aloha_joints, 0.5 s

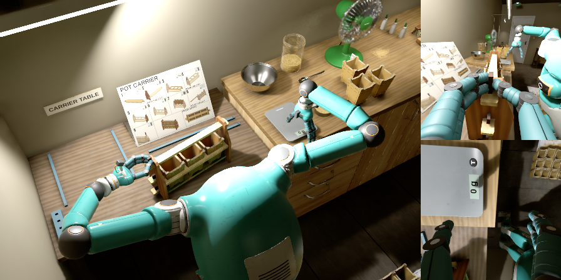R joints 109 140 -76 130 114 -92 -169, 262 -464 157, -1 0 -100, -100 -9 1, 126, tips 0 -76 146, 12 74 147, -12 74 147. L joints 80 127 -75 135 -153 -51 -32, 358 204 239, 23 -97 -10, -97 -23 0, 1, tips 0 9 145, 12 -9 146, -12 -9 146. Torso joints 390. Base. Camera -603 417 1443, 59 -30 -75, -47 -88 -2
[1.396, 2.218, -1.303, 2.348, -2.664, -0.893, -0.562, 0.01, 0.000, 0.009, 0.145, 0.012, -0.009, 0.146, -0.012, -0.009, 0.146, 1.906, 2.443, -1.324, 2.274, 1.982, -1.604, -2.947, 1.00, 0.000, -0.076, 0.146, 0.012, 0.074, 0.147, -0.012, 0.074, 0.147, 0.390, 0.000, 0.000, 0.000]

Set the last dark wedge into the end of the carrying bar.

[1.387, 2.210, -1.310, 2.348, -2.672, -0.887, -0.570, 0.00, 0.000, -0.011, 0.134, 0.012, 0.009, 0.136, -0.012, 0.009, 0.137, 1.906, 2.442, -1.322, 2.273, 1.983, -1.605, -2.945, 1.00, 0.000, -0.076, 0.146, 0.012, 0.074, 0.147, -0.012, 0.073, 0.147, 0.390, 0.000, 0.000, 0.000]
